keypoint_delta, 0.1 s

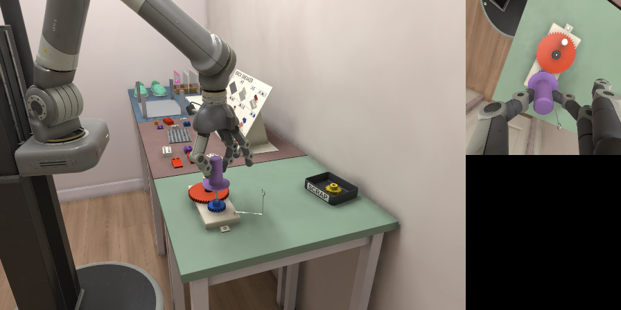R -44 384 786, 0 100 0, 72 0 69, 28, tips 0 -27 175, 30 103 173, 0 24 178, -30 94 176. Base. Camera 535, 0 41 91, 100 0 0

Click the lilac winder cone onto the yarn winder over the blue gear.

R499512499511500510489500490t500530487i500505497m500456477r500500500
